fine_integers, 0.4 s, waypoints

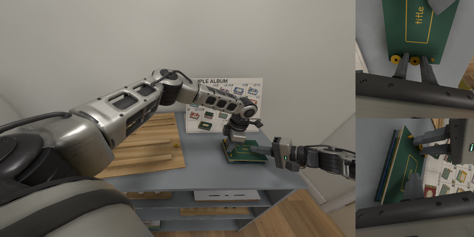R 573 -5 63, 10 86 -50, 6 50 87, 0. L 534 87 47, 0 0 -100, -89 -46 0, 26. Base. Camera 108 54 479, 63 49 -60, 62 -79 0
57269,-471,6340,1567,26655,15355,0,53415,8749,4704,-26864,16253,98,2606,0,0,0

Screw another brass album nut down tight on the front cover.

57283,-419,6305,1516,26613,15493,0,53456,8746,4745,-25450,18381,100,1972,0,-1,0
